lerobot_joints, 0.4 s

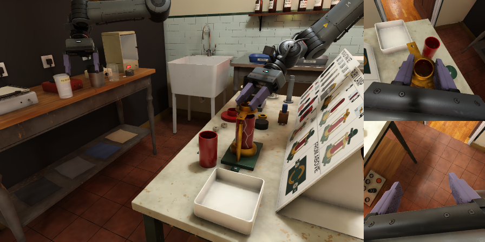R joints 29 -2 57 77 66 -101 22, 455 -474 251, 44 37 -82, 64 -77 0, 94. L joints 42 45 -119 97 39 -27 -120, 403 142 180, 70 -40 -59, -50 -87 0, 41. Torso joints 771. Base. Camera 1062 279 415, -80 -44 -40, -46 89 -4
{"right_j1.pos": 29.1, "right_j2.pos": -1.5, "right_j3.pos": 56.8, "right_j4.pos": 77.1, "right_j5.pos": 66.2, "right_j6.pos": -101.0, "right_j7.pos": 21.8, "right_grip.pos": 100, "left_j1.pos": 41.7, "left_j2.pos": 44.8, "left_j3.pos": -118.9, "left_j4.pos": 97.3, "left_j5.pos": 39.1, "left_j6.pos": -26.9, "left_j7.pos": -119.9, "left_grip.pos": 44, "t1.pos": 771.5, "forward.pos": 0.0, "left.pos": 0.0, "turn_left.pos": 0.0}

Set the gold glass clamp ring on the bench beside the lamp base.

{"right_j1.pos": 29.2, "right_j2.pos": -1.6, "right_j3.pos": 57.1, "right_j4.pos": 76.9, "right_j5.pos": 66.1, "right_j6.pos": -100.6, "right_j7.pos": 21.5, "right_grip.pos": 100, "left_j1.pos": 38.6, "left_j2.pos": 44.2, "left_j3.pos": -122.5, "left_j4.pos": 105.9, "left_j5.pos": 48.5, "left_j6.pos": -30.7, "left_j7.pos": -131.1, "left_grip.pos": 33, "t1.pos": 772.7, "forward.pos": 0.2, "left.pos": 0.1, "turn_left.pos": 0.0}
